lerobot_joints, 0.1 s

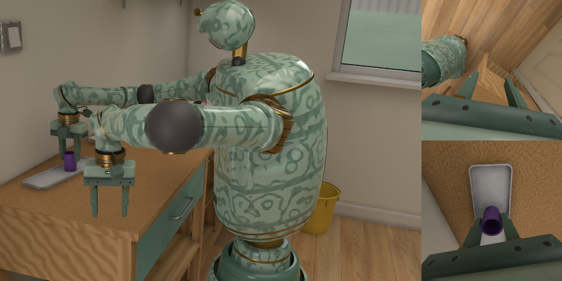R joints 79 39 -60 81 111 -123 11, 598 -280 810, 0 0 -100, -91 41 0, 39. L joints 123 47 -115 122 120 -88 6, 449 198 860, 0 0 -100, 100 -2 0, 56. Torso joints 207. Base. Camera 407 1157 1361, -18 -93 -32, -98 16 7
{"right_j1.pos": 78.5, "right_j2.pos": 39.4, "right_j3.pos": -60.2, "right_j4.pos": 81.0, "right_j5.pos": 110.6, "right_j6.pos": -122.6, "right_j7.pos": 11.2, "right_grip.pos": 35, "left_j1.pos": 122.7, "left_j2.pos": 46.9, "left_j3.pos": -115.1, "left_j4.pos": 122.1, "left_j5.pos": 120.1, "left_j6.pos": -87.9, "left_j7.pos": 6.2, "left_grip.pos": 50, "t1.pos": 207.5, "forward.pos": 0.0, "left.pos": 0.0, "turn_left.pos": 0.0}

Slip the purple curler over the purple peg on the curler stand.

{"right_j1.pos": 81.9, "right_j2.pos": 40.2, "right_j3.pos": -61.2, "right_j4.pos": 82.1, "right_j5.pos": 115.0, "right_j6.pos": -125.7, "right_j7.pos": 14.1, "right_grip.pos": 31, "left_j1.pos": 122.7, "left_j2.pos": 47.0, "left_j3.pos": -115.1, "left_j4.pos": 122.1, "left_j5.pos": 120.1, "left_j6.pos": -87.9, "left_j7.pos": 6.2, "left_grip.pos": 50, "t1.pos": 207.5, "forward.pos": 0.0, "left.pos": 0.0, "turn_left.pos": 0.0}
